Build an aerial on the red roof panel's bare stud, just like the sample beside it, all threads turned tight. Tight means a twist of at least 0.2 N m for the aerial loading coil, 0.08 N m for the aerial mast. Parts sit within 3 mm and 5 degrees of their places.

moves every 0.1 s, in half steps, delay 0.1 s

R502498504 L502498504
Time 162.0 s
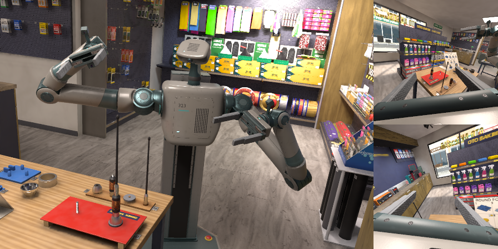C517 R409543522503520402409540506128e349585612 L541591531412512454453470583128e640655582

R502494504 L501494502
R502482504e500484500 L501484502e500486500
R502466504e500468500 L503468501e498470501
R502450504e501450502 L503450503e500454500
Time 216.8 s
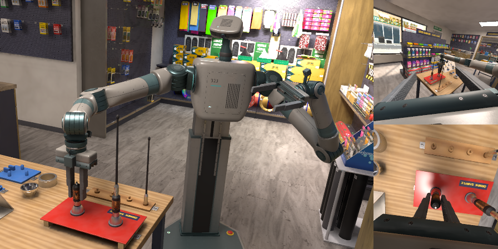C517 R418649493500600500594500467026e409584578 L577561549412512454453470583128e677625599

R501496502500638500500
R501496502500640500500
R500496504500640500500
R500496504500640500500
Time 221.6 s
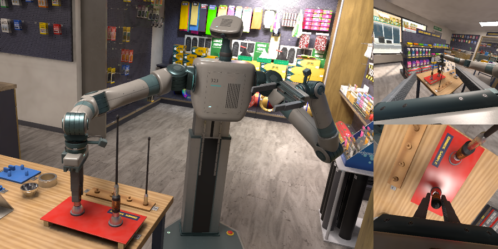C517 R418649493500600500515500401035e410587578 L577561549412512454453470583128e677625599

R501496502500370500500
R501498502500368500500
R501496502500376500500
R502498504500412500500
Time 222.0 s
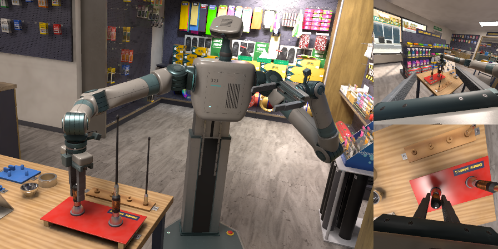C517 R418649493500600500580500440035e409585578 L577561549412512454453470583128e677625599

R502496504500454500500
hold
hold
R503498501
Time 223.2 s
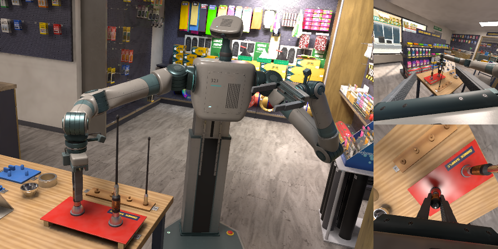C517 R418649493500600500539500408026e409585578 L578561549412512454453470583128e677625599

R500498504500636500500
R500498504500636500500e509518496
R501498506500636500500
R501498506500638500500
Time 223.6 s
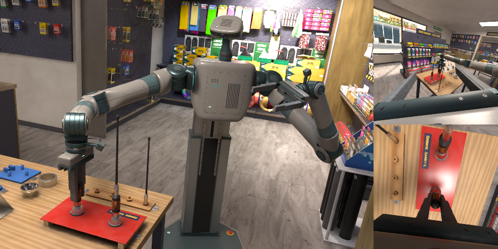C517 R418649493500600500460500408026e410587578 L577561549412512454453470583128e677625599

R501498506500638500500
R501498508500638500500
R501498508500636500500
R501498508500636500500
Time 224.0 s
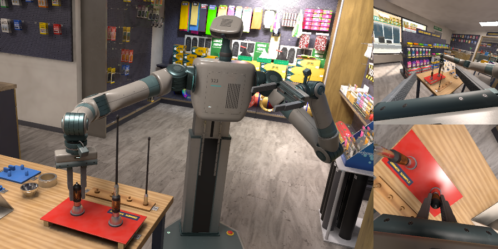C517 R418649492500600500406500467026e411589578 L577561548412512454453470583128e677625599

R502498510500636500500
R504496509500636500500
R504496509500636500500
R504496509500636500500e513522494
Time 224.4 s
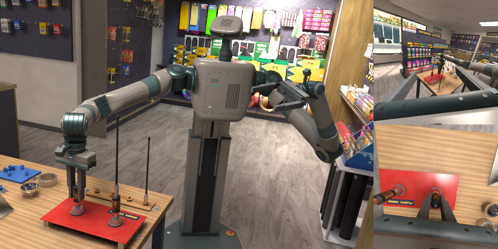C517 R417649492500600500411500545026e412591578 L577561548412512454453470583128e677625599

R504496509500636500500
R506496508500636500500
R506496508500636500500
R506496508500638500500
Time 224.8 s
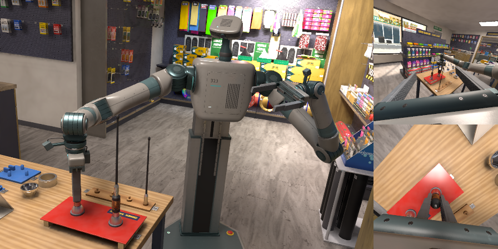C517 R417649493500600500471500596026e413594578 L577561549412512454453470583128e677625599

R507496506500638500500
R507496506500636500500
R507496506500632500500
R506496504500616500500
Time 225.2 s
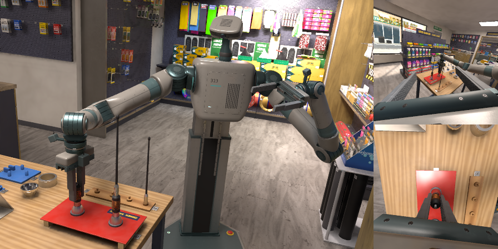C517 R417649493500600500550500587026e414597577 L577561549412512454453470583128e677625599

R504496505500598500500
R504496505500572500500
R502496505500552500500e514514492
R504496505500536500500
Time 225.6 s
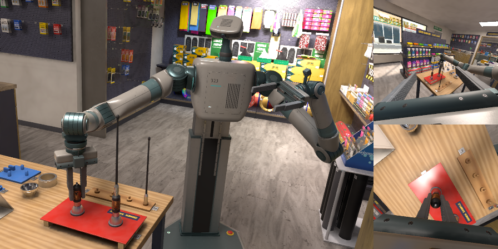C517 R417649493500600500587500549027e416599577 L577561549412512454453470583128e677625599

R504496505500524500500
hold
hold
hold
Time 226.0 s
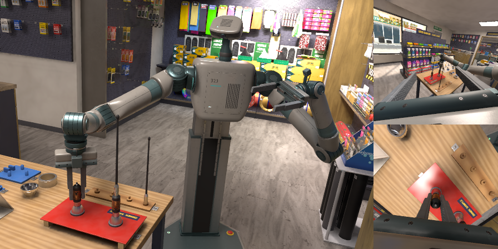C517 R417649493500600500593500537026e417601576 L577561549412512454453470583128e677625599

R504496505500502500513
hold
hold
hold
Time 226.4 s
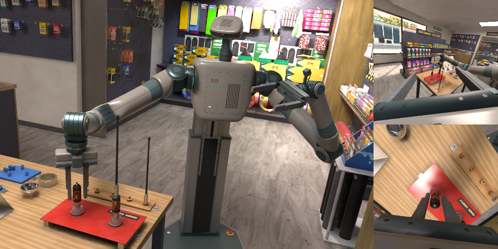C517 R418649493500600500593500537039e417601577 L577561549412512454453470583128e677625599

hold
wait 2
R503468501
R503436501
R503396501500498500500
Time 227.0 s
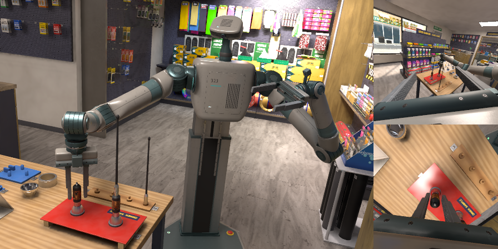C517 R418647493500600500593500536039e417601576 L577561549412512454453470583128e677625599

R507378506500492500497
R524382516500464500500e490444487
R544402526500430500500e478442501
R563426534500402500500e468436512
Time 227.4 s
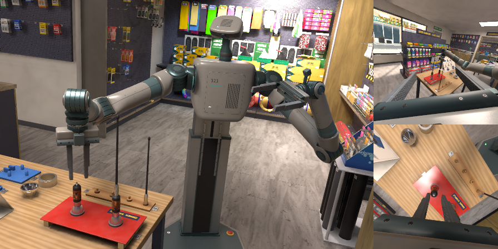C517 R420628494500600500588500547036e416593574 L577561549412512454453470583128e677625599

R570442539500390500500e464432518
R575452541502384499500e465424520
R575456541502384499496e469418518
R575456541501382497500e475414513
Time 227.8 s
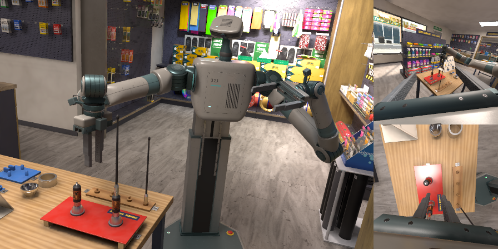C517 R431618500499600500542501591036e410581577 L577561549412512454453470583128e677625599

R575456541501384497496e482422510
R575456541501382497500e491434504
R577456541501384497500e500452496
R577454541501382497500e503458492
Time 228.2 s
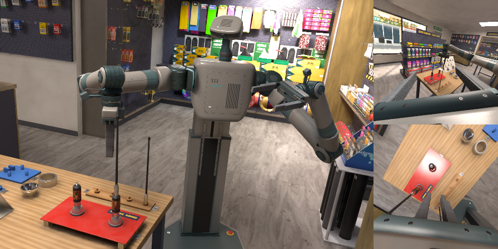C517 R444611507499600500474500597031e406568579 L577561549412512454453470583128e677625599

R577454541501384497500e510464489
R575454541502384499500e511458486
R575456541502384499500e514466483
R576456539502384499500e516458482
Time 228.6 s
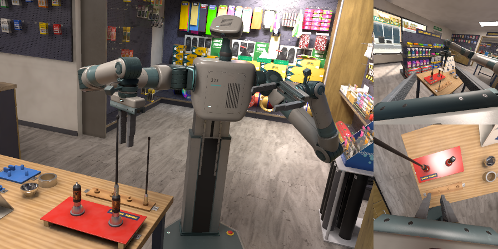C517 R456603513500600500418500558031e406561579 L577561549412512454453470583128e677625599

R574456540501384497500e518462481
R571456539499388498500e519452483
R564462537499398498500e521458482
R547484527500426500500
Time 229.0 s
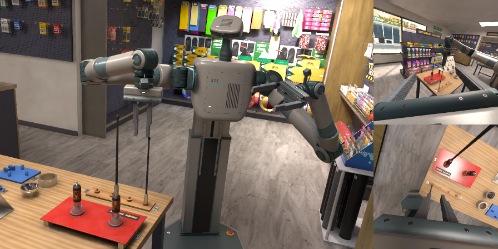C517 R469596520500600500400500493031e409554576 L577561549412512454453470583128e677625599

R528506518502456499500
R512514508
hold
hold
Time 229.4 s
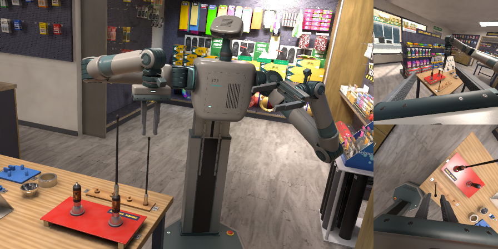C517 R474596522500600500406500467031e410551575 L578561549412512454453470583128e677625599

R502498504500500500500
R502498504
hold
hold
R500500500
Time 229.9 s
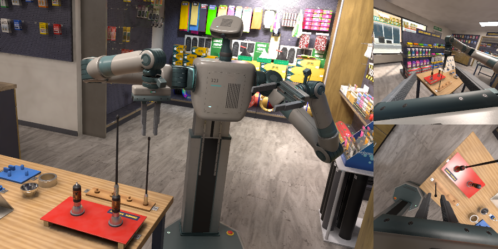C517 R474597522500600500406500467031e410551575 L578561549412512454453470583128e677625599

hold
hold
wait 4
R502522504
R502548504
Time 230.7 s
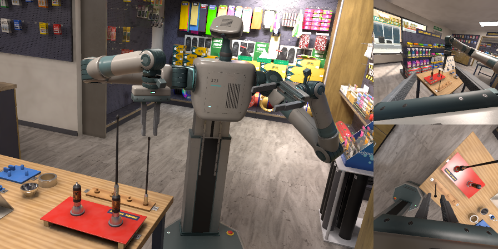C517 R474597522500600500406500467031e410551574 L578561549412512454453470583128e677625599

R501576506
R502586504
R500580504
R502562504
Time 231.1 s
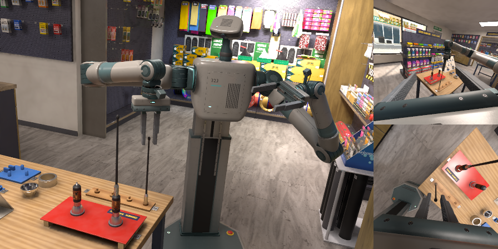C517 R474608522500600501406500467031e409556575 L578561549412512454453470583128e677625599

R502542504
R502526504
R502516504
R502510504
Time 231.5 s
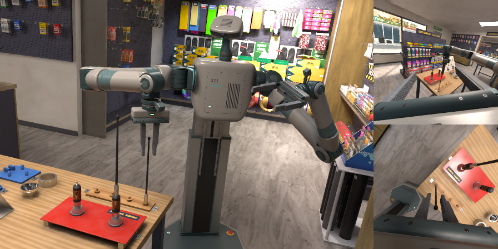C517 R474617523500600501406500467031e408560576 L577561549412512454453470583128e677625599

hold
hold
R501498502
R501498502500500500469
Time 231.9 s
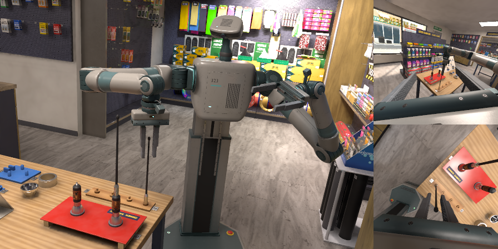C517 R474619523500600500406500467031e408561576 L577561549412512454453470583128e677625599

hold
hold
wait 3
R501472502
R498446501498496501500e505474496
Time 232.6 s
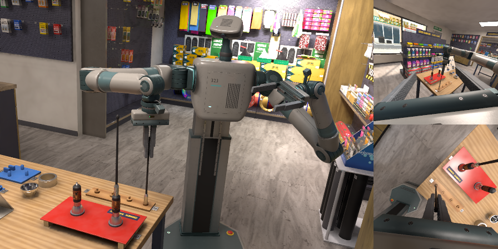C517 R474619523500600501406500467009e408561576 L578561549412512454453470583128e677625599

R481426491498472501500e499466503
R462428482500446500500
R442440473500422500500
R435452467500410500500
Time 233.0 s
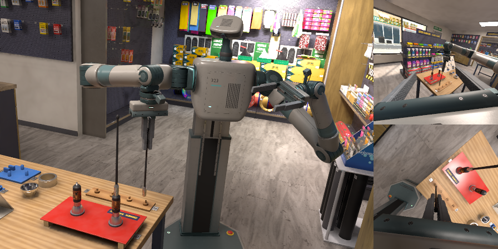C517 R471609521500600500411500454009e408556577 L578561549412512454453470583128e677625599

R430460465500406500500
R427462464500404500500
R427462464498402501500
R430462465498402501500
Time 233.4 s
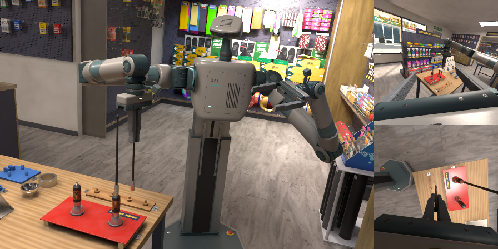C517 R459601515501600501448501415009e406555578 L577561549412512454453470583128e677625599

R430462465498402501500
R430462465498402501500e505484496
R430462465498402501500e507476495
R430462465498402501500e507468497
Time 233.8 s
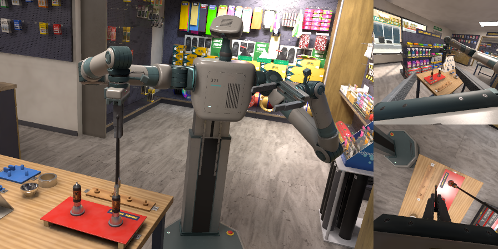C517 R447595508501600501503501400009e406554579 L577561549412512454453470583128e677625599

R430462465499402503500e513466490
R430460465498402501500
R430462465498402501500e518468486
R430462465498402501500e521468482
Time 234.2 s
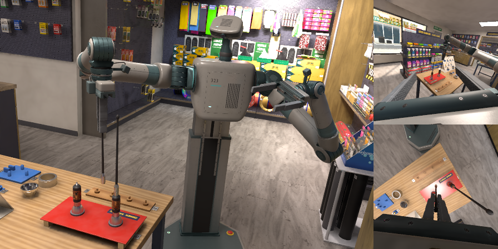C517 R435589502501600501558500418009e407548578 L577561549412512454453470583128e677625599

R433466466497408503500e523468479
R436472469497418503500
R449488474499444503500
R463500481498468501500
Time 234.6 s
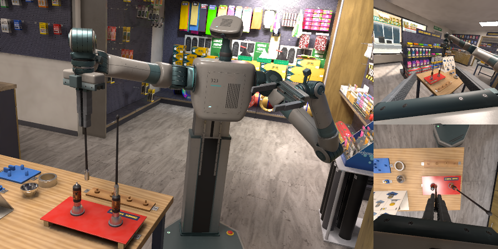C517 R423584496501600501592500461009e411543576 L577561549412512454453470583128e677625599

R481506491
hold
hold
hold
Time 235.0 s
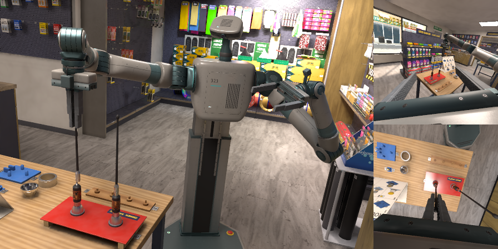C517 R417584493500600500597500474009e412543574 L577561549412512454453470583128e677625599

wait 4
R503496503
hold
hold
R503496503
hold
hold
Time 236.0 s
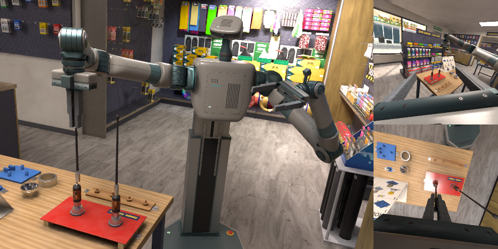C517 R418584493500600500596500474009e412543574 L577561549412512454453470583128e677625599

R499496503
R496498502
hold
R499500503
R501500502
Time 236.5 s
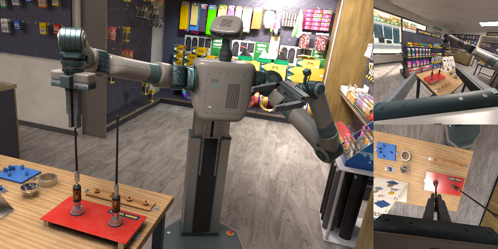C517 R417584493500600500596500474009e412543574 L577561549412512454453470583128e677625599

hold
R502502504
R502506504
hold
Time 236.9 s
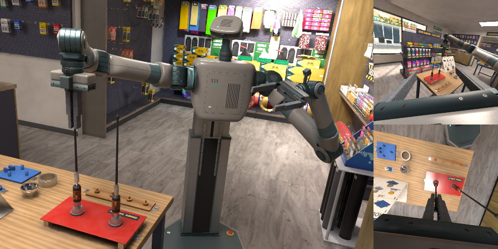C517 R417585493500600500596500474009e412543574 L577561549412512454453470583128e677625599

hold
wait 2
R506500504
R509504505501508502500
R507504506501546502500
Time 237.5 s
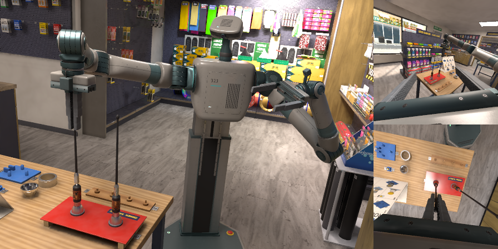C517 R417586493500600500596500474009e412544574 L577561549412512454453470583128e677625599

R504502505500590500500
R502500504500624500500
R503500503500636500500
R503500503500640500500
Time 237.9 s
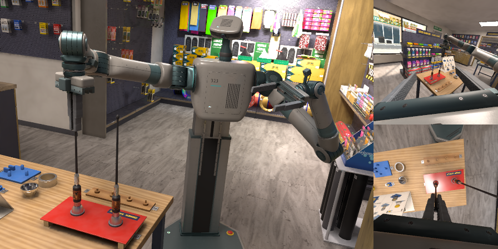C517 R417587493500600500577500437009e411544574 L577561549412512454453470583128e677625599

R503500503500640500500
R503500503500640500500e504494498
R503500503500640500500
R502500504500642500500
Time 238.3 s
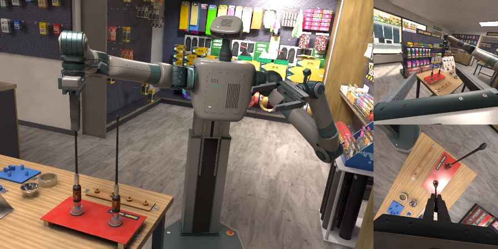C517 R417587493500600500505500400009e412545574 L577561549412512454453470583128e677625599

R502500504500642500500
R502500504500640500500
R502500504500640500500
R502500504500640500500
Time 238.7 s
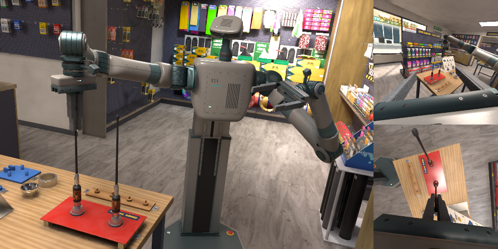C517 R418587493500600500429500430009e411544575 L577561549412512454453470583128e677625599

R502500504500642500500
R502500504500640500500
R502500504500640500500
R502500504502640499500e506498493
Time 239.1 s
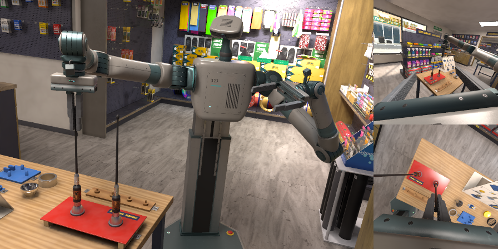C517 R418587493500600500400500505009e411545575 L577561549412512454453470583128e677625599

R502500504502642499500
R501500502502642499500
R501500502501640502500
R501500502501640502500
